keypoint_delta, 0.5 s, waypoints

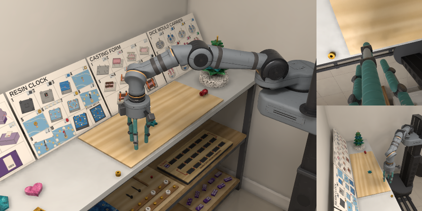R -73 980 1330, 0 100 0, 17 0 99, 53. Base. Camera 1075, 0 52 85, 100 -1 0

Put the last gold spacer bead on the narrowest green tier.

R500500500499500500499500500 B500537501
